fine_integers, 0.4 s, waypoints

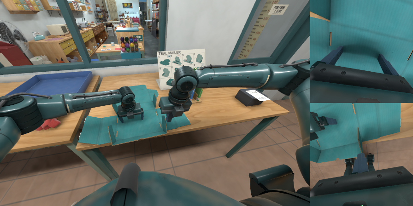R 391 -137 137, 12 11 -99, 4 -99 -11, 0. L 527 35 16, 18 0 -98, 2 -100 0, 105. Base. Head -11 41. Camera 110 -17 491, 74 -15 -66, -20 -98 0
39140,-13661,13689,-30223,-540,-1926,0,52680,3544,1628,-31276,-364,-2803,10509,0,0,0,-1990,7191

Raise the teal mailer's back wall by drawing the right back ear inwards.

38236,-13676,13491,-30255,-569,-1716,15,52694,3577,550,-31355,-325,-2759,10512,3,4,3,-1979,7187
